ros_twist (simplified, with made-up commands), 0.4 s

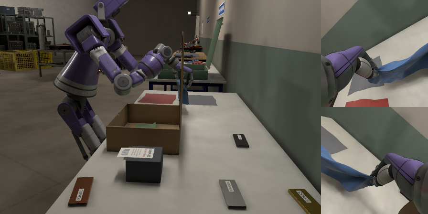R 570 -88 977, 13 3 -99, 97 20 14, 0, tips 15 36 125, 22 50 125, 4 49 127, -12 47 122. L 526 130 978, 13 2 -99, -97 -20 -14, 0, tips 15 -36 125, 20 -51 126, 4 -49 126, -13 -47 122. Base. Camera 563 -1639 1251, -9 96 -25, 100 9 1

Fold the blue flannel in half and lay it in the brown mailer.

right_twist: {linear: {x: -0.012, y: -0.004, z: 0.015}, angular: {x: 0.00, y: -0.04, z: -0.03}}
right_gripper: {position: 0.001}
right_thumb: {thumb_x: 0.000, thumb_y: 0.000, thumb_z: 0.000}
right_index: {index_x: 0.000, index_y: 0.000, index_z: 0.000}
right_middle: {middle_x: 0.000, middle_y: 0.000, middle_z: 0.000}
right_ring: {ring_x: 0.000, ring_y: 0.000, ring_z: 0.000}
left_twist: {linear: {x: -0.004, y: -0.001, z: 0.013}, angular: {x: 0.00, y: -0.03, z: -0.03}}
left_gripper: {position: 0.000}
left_thumb: {thumb_x: 0.000, thumb_y: 0.000, thumb_z: 0.000}
left_index: {index_x: 0.000, index_y: 0.000, index_z: 0.000}
left_middle: {middle_x: 0.000, middle_y: 0.000, middle_z: 0.000}
left_ring: {ring_x: 0.000, ring_y: 0.000, ring_z: 0.000}
cmd_vel: {linear: {x: 0.000, y: 0.000}, angular: {z: 0.000}}
